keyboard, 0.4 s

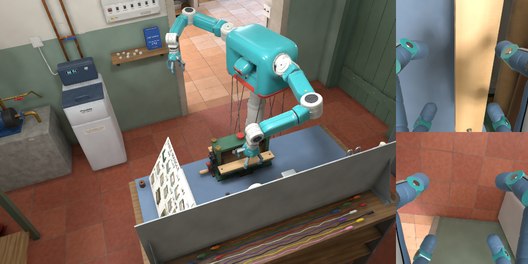R -231 1032 1771, 0 100 -1, -94 0 34, 86, tips 0 -50 123, 50 0 123, 0 50 123, -50 0 123. L 164 1139 1018, -6 99 16, -90 -12 42, 87, tips 0 50 123, 50 0 122, 0 -50 123, -50 0 123. Base. Camera 1292, -6 67 74, 100 8 0

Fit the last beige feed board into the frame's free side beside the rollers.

L> d6 r101 s17 x1
